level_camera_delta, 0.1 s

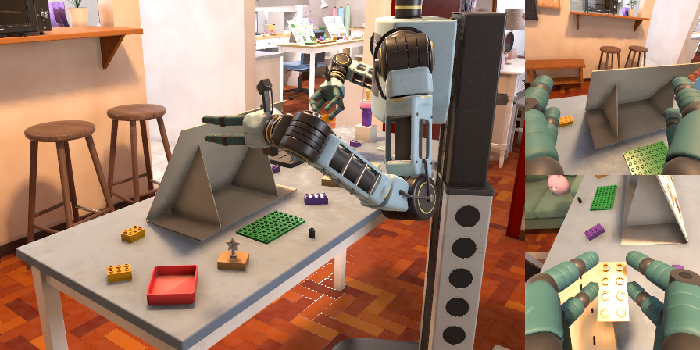R 190 355 1620, -34 54 -77, -85 17 49, 26, tips 19 -21 131, 19 21 131, -19 22 132, -19 -21 131. L -49 242 1015, -53 8 84, 84 -7 54, 112, tips 19 66 131, 19 -66 131, -19 -66 131, -19 66 131. Base. Camera 1353, 0 33 94, 100 1 0

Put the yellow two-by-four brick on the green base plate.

R486520437501486501501t500500500i500500500m500486495r500514495 L500500500500500500500 B500500500
